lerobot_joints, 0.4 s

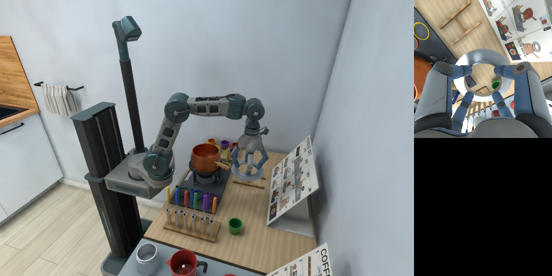R joints 28 -41 16 81 -1 83 93, 590 13 1088, 0 0 -100, 20 -98 0, 69, tips 0 -44 157, 44 0 157, 0 44 157, -44 0 157. Torso joints 593. Base. Camera 656 -794 1671, -26 83 -49, 95 30 0
{"j1.pos": 28.1, "j2.pos": -41.2, "j3.pos": 15.7, "j4.pos": 80.9, "j5.pos": -0.9, "j6.pos": 83.3, "j7.pos": 92.5, "grip.pos": 43, "thumb_x.pos": 0.0, "thumb_y.pos": -44.1, "thumb_z.pos": 156.9, "index_x.pos": 44.2, "index_y.pos": 0.0, "index_z.pos": 156.8, "middle_x.pos": 0.0, "middle_y.pos": 43.8, "middle_z.pos": 157.0, "ring_x.pos": -43.8, "ring_y.pos": 0.0, "ring_z.pos": 157.1, "t1.pos": 592.9, "forward.pos": 0.0, "left.pos": 0.0, "turn_left.pos": 0.0}

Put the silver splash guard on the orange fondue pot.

{"j1.pos": 30.8, "j2.pos": -48.5, "j3.pos": 7.0, "j4.pos": 89.6, "j5.pos": 0.3, "j6.pos": 83.5, "j7.pos": 95.2, "grip.pos": 34, "thumb_x.pos": 0.0, "thumb_y.pos": -33.2, "thumb_z.pos": 153.9, "index_x.pos": 27.2, "index_y.pos": 0.0, "index_z.pos": 151.8, "middle_x.pos": 0.0, "middle_y.pos": 26.8, "middle_z.pos": 152.0, "ring_x.pos": -26.8, "ring_y.pos": 0.0, "ring_z.pos": 152.1, "t1.pos": 593.2, "forward.pos": 0.1, "left.pos": 0.0, "turn_left.pos": 0.0}
